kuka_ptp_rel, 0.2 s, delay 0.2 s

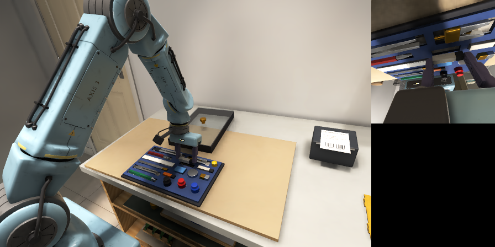R joints 14 38 14 115 -28 50 -5, 477 -35 58, -24 -1 -97, 2 -100 1, 55. Torso joints 503. Base. Camera 16 -402 499, 72 50 -48, 51 -85 -12

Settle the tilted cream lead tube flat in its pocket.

PTP_REL {A1 -0.08, A2 0.53, A3 -0.21, A4 -0.01, A5 0.00, A6 -0.62, A7 0.22}
GRIP(45.0)
